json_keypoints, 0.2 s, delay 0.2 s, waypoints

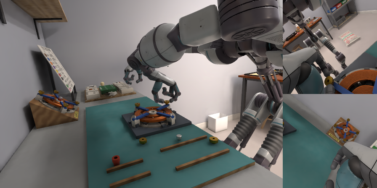R 641 -387 121, 0 1 -100, 99 16 0, 17, tips 24 32 133, 26 85 135, 9 55 92. L 581 -40 69, 0 1 -100, 98 -19 0, 13, tips 25 -34 133, 26 -80 136, 9 -55 78. Base. Camera 923 626 313, -30 -92 -25, -94 33 -9
{"right": {"points": [640.9, -387.7, 241.2, 622.3, -389.8, 121.2, 659.3, -383.8, 121.2], "thumb": [23.8, 31.9, 133.1], "index": [25.7, 84.6, 134.8], "middle": [8.8, 54.8, 92.4]}, "left": {"points": [580.8, -40.9, 189.1, 597.4, -42.8, 69.1, 565.3, -36.5, 69.1], "thumb": [24.8, -34.5, 133.0], "index": [26.2, -79.9, 136.0], "middle": [8.8, -55.4, 78.1]}, "base": [0.0, 0.0, 0.000]}

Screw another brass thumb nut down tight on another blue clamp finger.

{"right": {"points": [641.3, -386.8, 241.6, 622.4, -389.0, 121.6, 660.1, -383.1, 121.6], "thumb": [23.1, 31.5, 133.2], "index": [25.4, 84.1, 134.8], "middle": [8.8, 54.8, 91.8]}, "left": {"points": [582.7, -38.7, 189.6, 595.0, -26.8, 69.6, 570.2, -50.2, 69.6], "thumb": [24.9, -33.2, 133.0], "index": [25.8, -81.2, 135.9], "middle": [8.8, -54.7, 85.4]}, "base": [-0.3, 0.2, 0.000]}
